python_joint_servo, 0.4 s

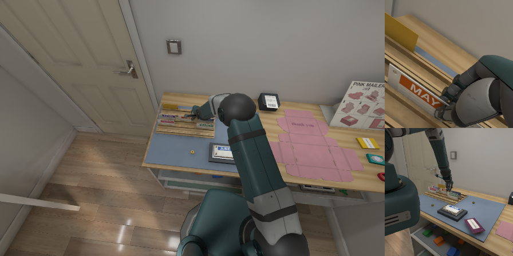R joints -42 62 86 -7 23, 538 465 69, -10 23 -97, 92 40 0, 0, tips 15 39 125, 22 55 126, 4 53 126. Torso joints 756. Base. Head 26 57. Camera 3 204 875, 48 24 -84, 44 -90 0
arm.servo_j([-0.731, 1.080, 1.498, -0.124, 0.401])
arm.gripper.move(0.000)
arm.move_thumb(0.015, 0.039, 0.125)
arm.move_index(0.022, 0.055, 0.126)
arm.move_middle(0.004, 0.053, 0.126)
torso.move(0.756)
base.move(0.000, 0.000, 0.000)
head.move(0.456, 1.001)

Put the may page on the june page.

arm.servo_j([-0.731, 0.995, 1.538, -0.079, 0.401])
arm.move_thumb(0.017, 0.061, 0.115)
arm.move_index(0.020, 0.042, 0.120)
arm.move_middle(0.005, 0.046, 0.121)
head.move(0.454, 1.000)
